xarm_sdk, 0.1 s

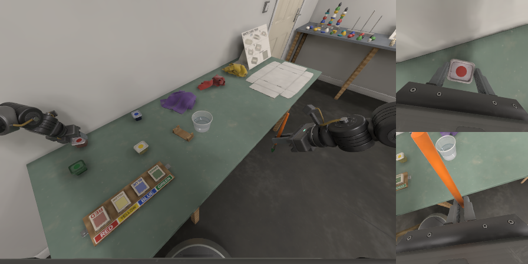R 490 -302 199, 51 43 -74, 64 -77 0, 10. L 615 612 52, 41 11 -91, 26 -96 0, 59. Base. Head 0 48. Camera 130 0 642, 67 0 -74, 0 -100 0
right.set_servo_cartesian([490.4, -302.4, 199.2, -180.0, -42.0, 40.0])
right.set_gripper_position(79)
left.set_servo_cartesian([614.9, 612.3, 52.3, -179.8, -25.0, 15.3])
left.set_gripper_position(459)
base.move(0.0, 0.0, 0.0)
head.move(0.0, 48.1)

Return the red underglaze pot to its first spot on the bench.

right.set_servo_cartesian([490.0, -302.6, 199.3, -180.0, -42.0, 40.0])
right.set_gripper_position(2)
left.set_servo_cartesian([614.5, 611.9, 51.3, -179.9, -25.0, 15.3])
left.set_gripper_position(614)
